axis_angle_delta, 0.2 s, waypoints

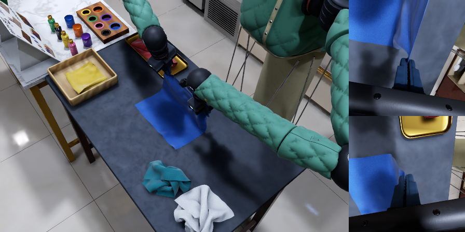R 541 -92 137, -25 -2 -97, -94 -21 25, 2. L 512 154 129, -25 -3 -97, -96 -11 25, 2. Base. Camera 992 712 1104, -30 -50 -81, -86 51 0

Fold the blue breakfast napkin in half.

right position: 2.9 0.1 -0.8; rotation: 0.08 -0.88 0.47 3.0; gripper: 0.0
left position: 2.8 0.1 -0.8; rotation: 0.17 -0.99 0.02 2.5; gripper: 0.0
base: 0.0 0.0 0.0
